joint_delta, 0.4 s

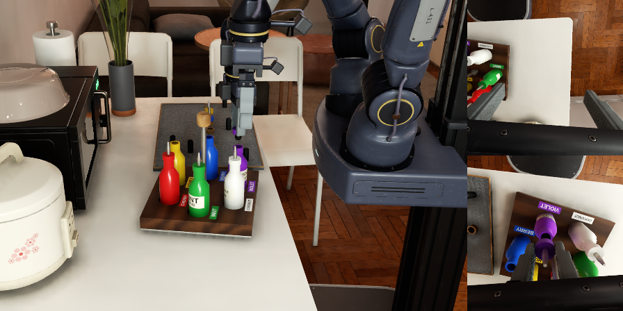R joints -46 44 -7 103 -14 47 33, 367 58 931, 0 0 -100, -32 95 0, 26. L joints 0 -2 -16 99 -20 78 -12, 349 383 1109, 0 0 -100, 0 100 0, 110. Torso joints 529. Base. Camera 348 1308 1474, 2 -90 -44, -100 -3 2

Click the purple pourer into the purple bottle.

R505530497506496463504474 B500500500
